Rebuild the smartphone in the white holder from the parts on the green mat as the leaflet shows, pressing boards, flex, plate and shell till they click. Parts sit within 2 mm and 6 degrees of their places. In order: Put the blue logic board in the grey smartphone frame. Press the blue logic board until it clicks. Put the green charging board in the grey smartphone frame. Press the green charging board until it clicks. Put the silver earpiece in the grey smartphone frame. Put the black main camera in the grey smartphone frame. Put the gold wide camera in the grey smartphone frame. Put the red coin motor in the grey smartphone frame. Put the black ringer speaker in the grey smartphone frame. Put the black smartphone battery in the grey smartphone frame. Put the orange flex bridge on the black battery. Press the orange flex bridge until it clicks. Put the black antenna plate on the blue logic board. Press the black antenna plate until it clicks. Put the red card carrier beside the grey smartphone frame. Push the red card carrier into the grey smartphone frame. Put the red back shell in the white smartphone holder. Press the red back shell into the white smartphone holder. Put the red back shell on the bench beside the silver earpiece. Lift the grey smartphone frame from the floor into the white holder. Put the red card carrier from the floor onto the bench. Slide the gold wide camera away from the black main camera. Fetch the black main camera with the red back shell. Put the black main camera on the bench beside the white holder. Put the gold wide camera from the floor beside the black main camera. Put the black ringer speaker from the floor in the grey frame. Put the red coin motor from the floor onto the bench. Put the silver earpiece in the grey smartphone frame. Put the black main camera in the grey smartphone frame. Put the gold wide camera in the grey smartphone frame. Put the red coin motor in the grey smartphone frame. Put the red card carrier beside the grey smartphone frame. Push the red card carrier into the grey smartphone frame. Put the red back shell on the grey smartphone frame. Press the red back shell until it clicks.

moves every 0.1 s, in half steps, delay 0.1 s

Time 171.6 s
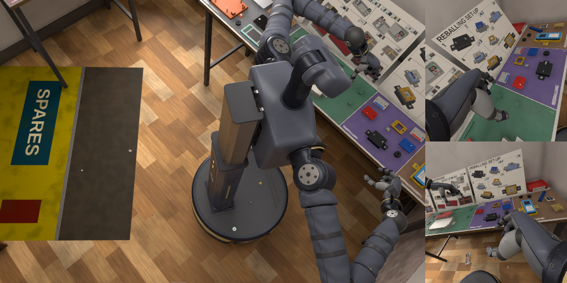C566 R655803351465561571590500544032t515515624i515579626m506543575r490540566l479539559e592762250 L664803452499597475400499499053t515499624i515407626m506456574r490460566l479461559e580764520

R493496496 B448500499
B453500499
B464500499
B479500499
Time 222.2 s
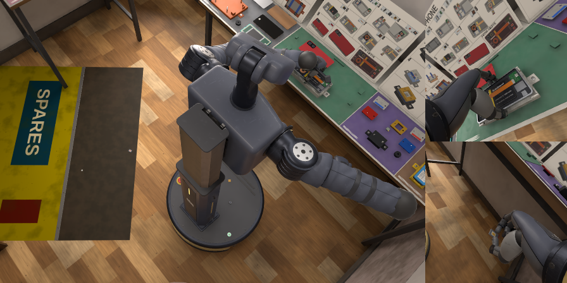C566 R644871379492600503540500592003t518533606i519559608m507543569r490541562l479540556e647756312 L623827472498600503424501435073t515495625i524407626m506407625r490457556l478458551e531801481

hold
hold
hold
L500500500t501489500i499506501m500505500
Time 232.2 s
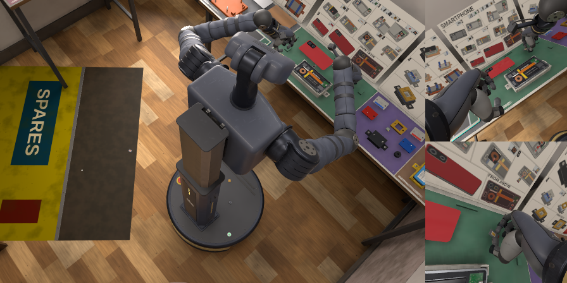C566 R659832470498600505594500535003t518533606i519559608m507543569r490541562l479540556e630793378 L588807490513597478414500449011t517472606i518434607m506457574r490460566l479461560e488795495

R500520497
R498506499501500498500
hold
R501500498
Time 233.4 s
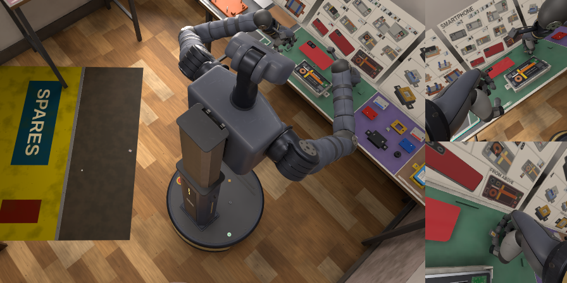C566 R659836470498600505594500535003t518533606i519559608m507543569r490541562l479540556e630794378 L588807490513597478414500449011t517472606i518434607m506457574r490460566l479461560e488795495

R498516499
R498512499
hold
hold
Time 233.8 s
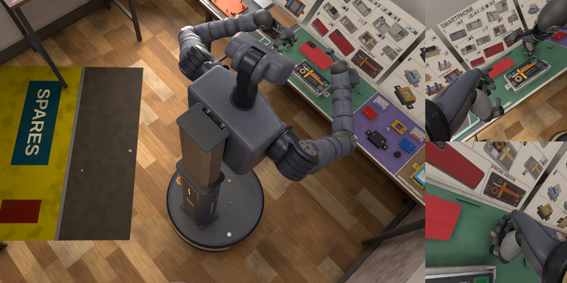C566 R659838470498600505594500535003t518533606i519559608m507543569r490541562l479540556e629795378 L588807490513597478414500449011t517472606i518434607m506457574r490460566l479461560e488795495

hold
hold
hold
R500502500
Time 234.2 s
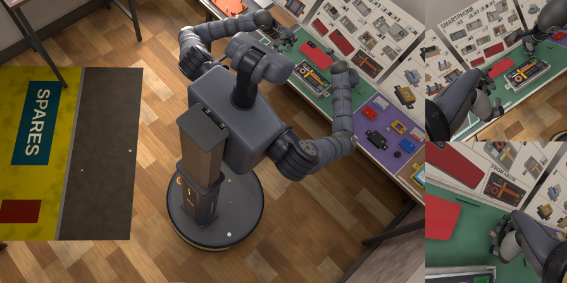C566 R659838470498600505594500535003t518533606i519559608m507543569r490541562l479540556e629795378 L588807490513597478414500449011t517472606i518434607m506457574r490460566l479461560e488795495

hold
hold
hold
Rt500501500i500498500
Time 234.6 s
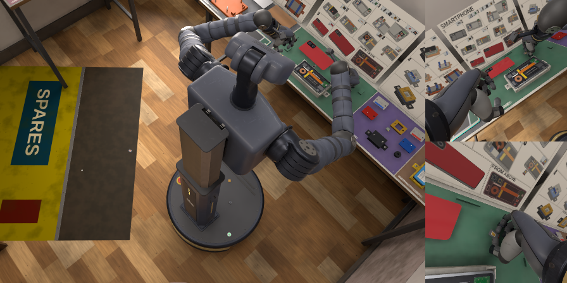C566 R659838470498600505594500535003t518533606i519559608m507543569r490541562l479540556e629795378 L588807490513597478414500449011t517472606i518434607m506457574r490460566l479461560e488795495

Rt500501500i500499500
Rt500499500i500502500
Rt500497500i500503500
Rt500495502i500505500
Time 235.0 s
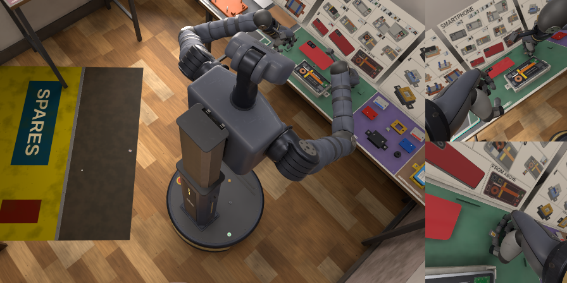C566 R659838470498600505594500535004t518533606i519560608m507543569r490541562l479540556e629795378 L588807490513597478414500449011t517472606i518434607m506457574r490460566l479461560e488795495

Rt500493500i499508500m500500502r500500502l500500501
Rt500493500m500500504l500500502
Rt499494500i499504500m500500504
Rt499499500m500500503r500500502l500500502
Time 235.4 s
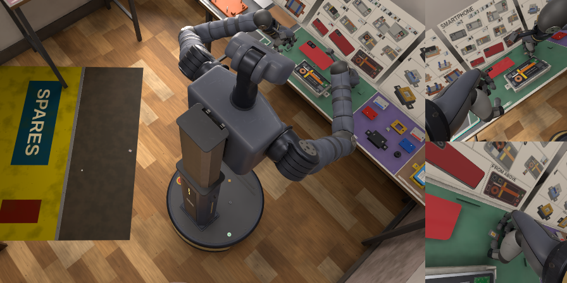C566 R659838470498600505594500535015t518525606i518568608m507543572r490541563l479540557e629795378 L588807490513597478414500449011t517472606i518434607m506457574r490460566l479461560e488795495

Rt500501500
R500500500r500500502
Rt500501500l500499501
hold
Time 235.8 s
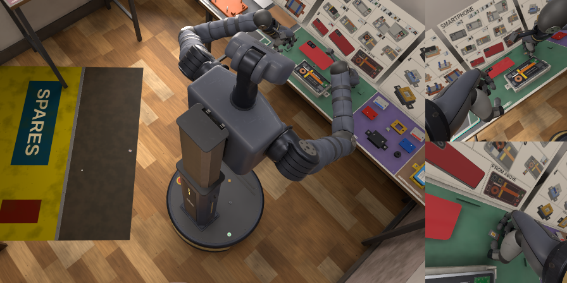C566 R659838470498600505594500535016t517525606i517568608m507543574r490541565l478540559e629795378 L588807490513597478414500449011t517472606i518434607m506457574r490460566l479461560e488795495

Rt500501500
hold
hold
R500478500
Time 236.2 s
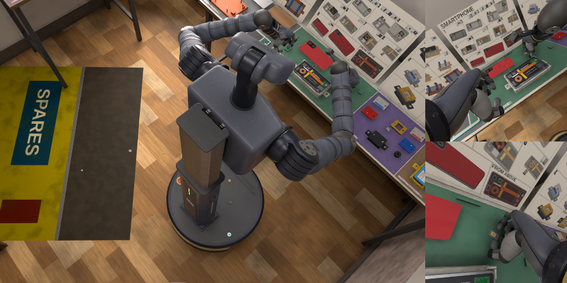C566 R659838470498600505594500535015t517526607i517568608m507543574r490541566l478539559e629795378 L588807490513597478414500449011t517472606i518434607m506457574r490460566l479461560e488795495

R500454500
R500438500
R497434497
R493434483502494501500
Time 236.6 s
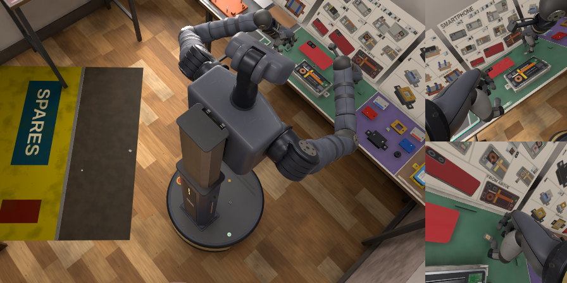C566 R659829470498600505594500535015t517526607i517568608m507543574r490541566l478539559e631793378 L588807490513597478414500449011t517472606i518434607m506457574r490460566l479461560e488795495

R486440464505486504500e530490457
R476456436508476507500
R469470414511470509500
R466480403512466511500
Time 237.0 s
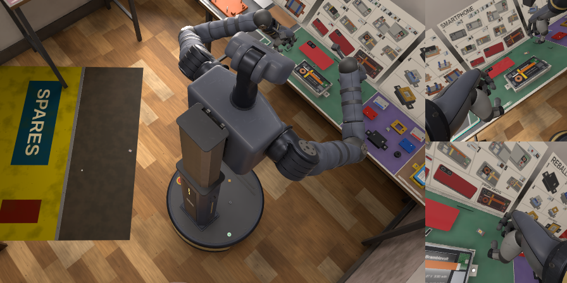C566 R655817460495599509589501546015t517526607i517568608m507543574r490541566l478539559e636792369 L588807490513597478414500449011t517472606i518434607m506457574r490460566l479461560e488795495

R464482404513464509500
R466484406513464509500
R468488403511464509500
R473494401506464508500e500472372
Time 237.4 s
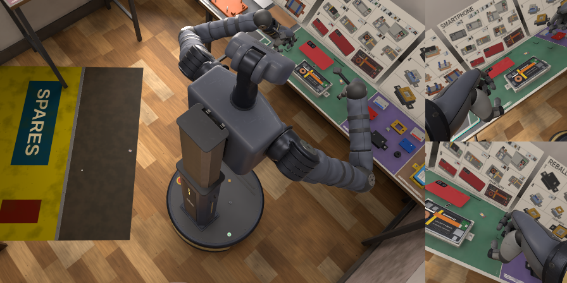C566 R647813440486598516574500567015t517526607i517568608m507543574r490541566l478539559e639794343 L588807490514597478414500449011t517472606i518434607m506457574r490460566l479461560e488795495

R475500401503466505500
R481504401502466504500
R482508399500466503500
R484508400500466503500
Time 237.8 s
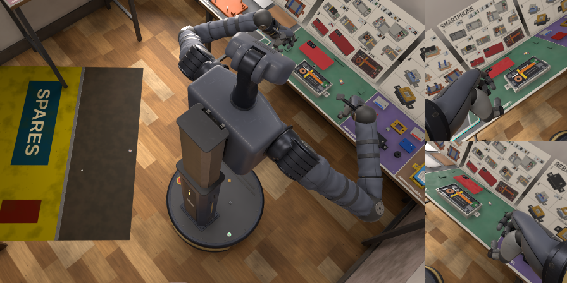C566 R642813419479597514555500584015t517526607i517568608m507543574r490541566l478539559e638787316 L588807490513597478414500449011t517472606i518434607m506457574r490460566l479461560e488795495

R485510402502466501500
R487508406502468501500
R486508413499472502500
R489506434499478502500
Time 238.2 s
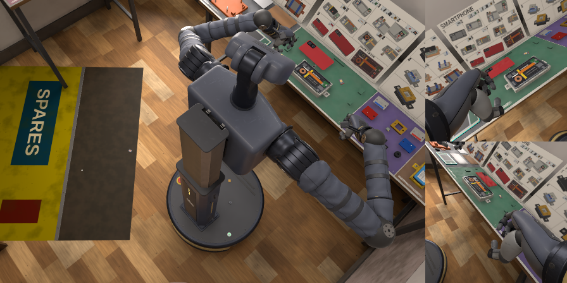C566 R638815398476597509533500594015t517526607i517568608m507543574r490541566l478539559e633769293 L589807489513597478414500449011t517472606i518434607m506457574r490460566l479461560e488795495

R494504455500484500500
R499502477
hold
hold
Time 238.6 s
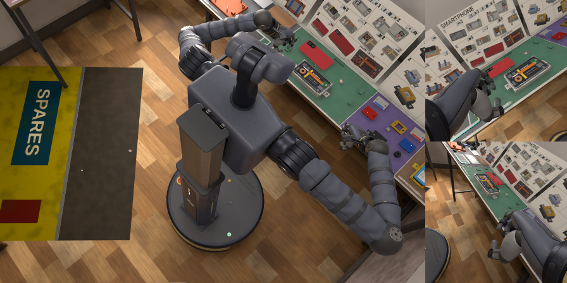C566 R637816390476597507524500597015t517526607i517568608m507543574r490541566l478539559e630754286 L588807490513597478414500449011t517472606i518434607m506457574r490460566l479461560e488795495

hold
R497518500499498502500 L475506502500506500500
R494538500499496502500t500503499i500497499 L446512503500512500500t500497499i500503499m500500499r500500499l500500499
R487560502500494500500t500502500i500498500 L418518505500520500500t500499500i499500500m500499500r499500500l501500500
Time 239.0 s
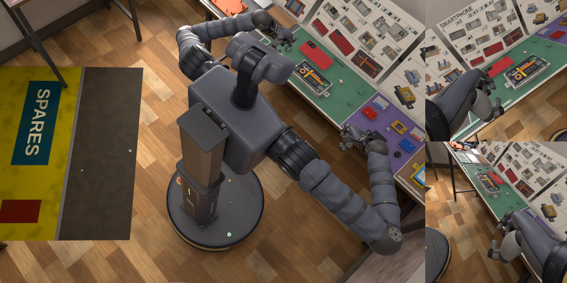C566 R637819390475597506523500597015t517526606i517568608m507543574r490541566l478539559e630756286 L585808490513597478413500451011t517472606i518434607m506457574r490460566l479461560e486794495

R483576504500490500500t500503499i500497499r500500499 L401524503499524502500t500497499i500503499m500500499r500500499l500500499
R483592504500490500500t500500501i500500501r500499500 L394530502497526500500t500501501i500500501m500500501r500500501l500500501
R483598504500490500500t500501499i500498499 L398536501498528499500t500498500i500503500m500500499r500500499l500500499
R482600503500488500500t500499500i500500501 L409552497500528500500t500501501i500500501m500500501r500500501l500500501
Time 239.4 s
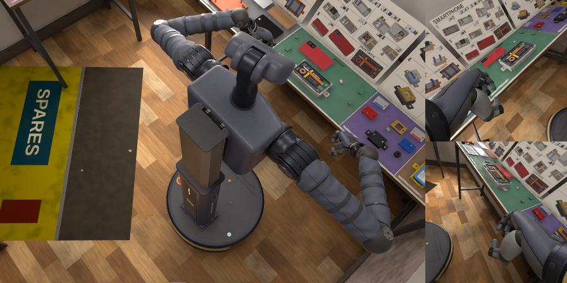C566 R634836391474596504517500599011t517529606i517566607m507543574r491540566l478539559e630767289 L564813491509597475405500467008t517470606i518436608m506457574r490460566l478461559e461784493

R482600503500488500500t500499500 L426570491499528502500
R483602504501488498500 L449590485499526502500i500499500m500500501
R482602505501490498500 L473602482500522500500
R482600505500490500500 L491608476500518500500
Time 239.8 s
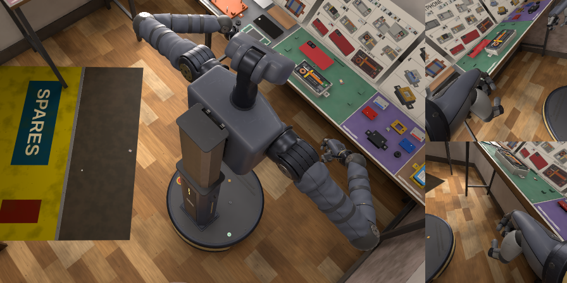C566 R630858391474596502508500600012t517528606i517566608m507543574r491540566l478539559e627781293 L550830488503597474401500487009t517470606i518436608m506457574r490460566l478461560e446771489

R483596504498490499500 L503608473500516500500
R485588502498490499500 L508608473500516500500
R487574502500492500500 L507608474502516501500
R490552502500494500500 L507606474502516501500
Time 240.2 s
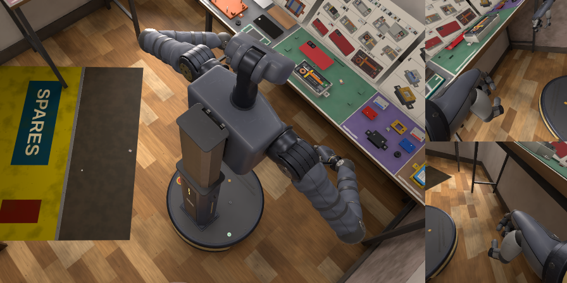C566 R626878392473596499500501600012t517528606i517566608m507543574r491540566l478539559e623794300 L550853483500596473400500499009t517470607i518436608m506457574r490460566l478461560e450786484

R493532502 L507606474500516500500
R497514500 L508600475501516498500
L506590478501514498500
L505568483500510500500
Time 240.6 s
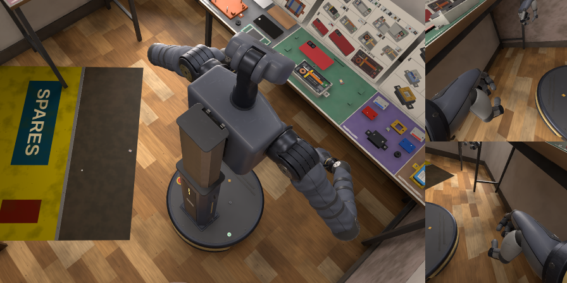C566 R625884392473596499498501600012t517528606i517566608m507543574r491540566l478539559e621799303 L552875477497596474401500511009t517470607i518436608m506457574r490460566l478461560e457800478

L502544489502506501500
L501520496
L500506500
R500500500500498500500
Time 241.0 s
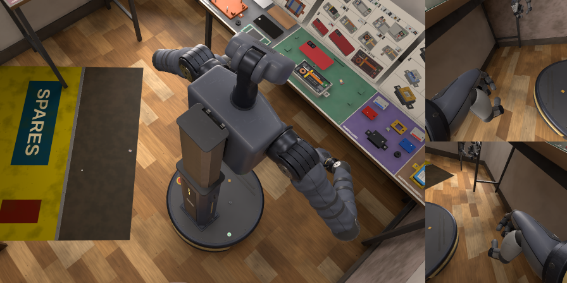C566 R625884392473596499498501600012t517528606i517566608m507543574r491540566l478539559e621799303 L552884475496597474401500515009t517470607i518436608m506457574r490460566l478461560e461805475

hold
hold
hold
R499504502e506502500 L500504500e500508497
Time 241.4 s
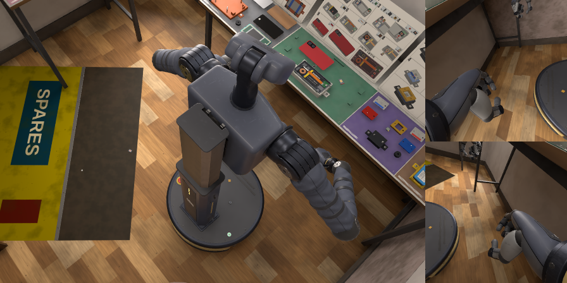C566 R625884392473596499497501600012t517528606i517566608m507543574r491540566l478539559e621799303 L552884475496597475401500515009t517470607i518436608m506457574r490460566l478461560e461805475

R500514500e506512500 L500514500e500518497
R500524500e501524498 L500526500e500528500
R500534500e501534498 L500534500e500536500
R500544500e500542500 L500542500e501542498
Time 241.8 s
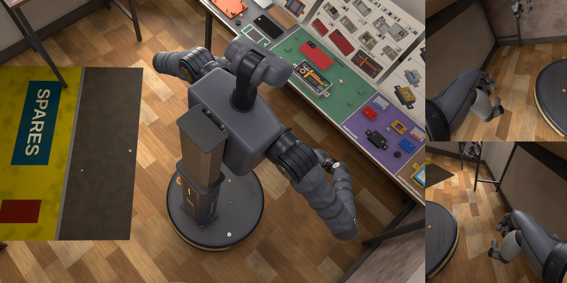C566 R625888392473596499497501600012t517528606i517566608m507543574r491540566l478539559e621802303 L552888475496597475401500515009t517470607i518436608m506457574r490460566l478461560e461809474

R501552498e497548503 L500552500e504546498
R500554500e497548503 L500554500e504546498
R500546500e499544502 L500546500e501544498
R499540502e500542500 L500540500e500542500
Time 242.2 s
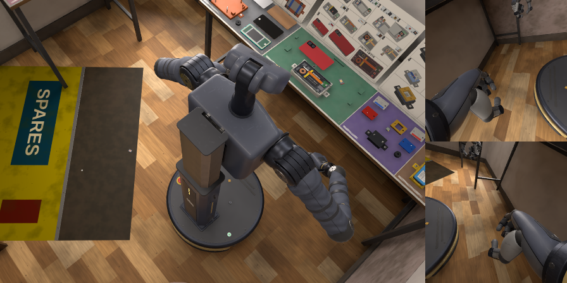C566 R625899392473596499497501600012t517528606i517566608m507543574r491540566l478539559e621811303 L552899475496597474401499515009t517470607i518436608m506457574r490460566l478461560e462818474

R500540500e498542499 L500540500e500542500
R500540500e501540498 L500540500e500542500
R500542500e500540500 L500540500e500542500
R500540500e500540500 L500540500e499540502
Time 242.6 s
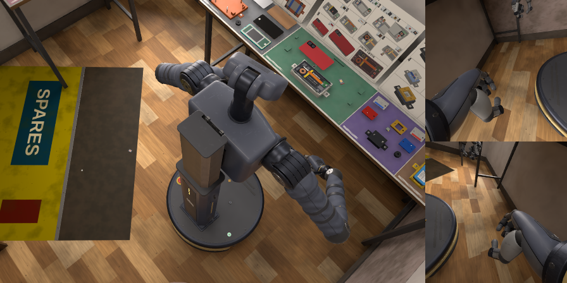C566 R625907392473596499497501600012t517528606i517566608m507543574r491540566l478539559e621821303 L552907475496597475401500515009t517470607i518436608m506457574r490460566l478461560e462828474

R500540500e498542499 L500542500e500540500
R500538500e501540498 L500540500e500540500
R500542500e500540500 L500540500e500542500
R500542500e500542500 L500542500e500542500
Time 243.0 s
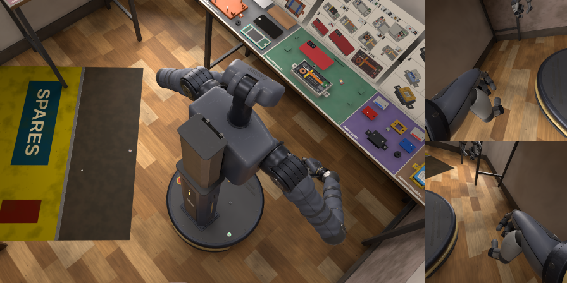C566 R625916392473596499497501600012t517528606i517566608m507543574r491540566l478539559e621829303 L552916475496597475401500515009t517470607i518436608m506457574r490460566l478461560e462836474

R500542500e500542500 L500542500e500542500
R500540500e500542500 L500540500e500542500
R500542500e500542500 L500540500e500542500
R500542500e500542500 L500542500e500542500
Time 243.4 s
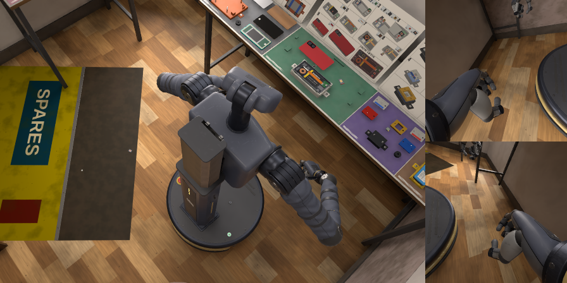C566 R625925392473596499497501600012t517528606i517566608m507543574r491540566l478539559e621838303 L552925475496597475401500515009t517470607i518436608m506457574r490460566l478461560e462845474

R500542500e500542500 L500542500e500542500
R500540500e500540500 L500540500e500542500
R500538500e501540498 L500538500e499540502
R500532500e503536497 L500534500e497538503
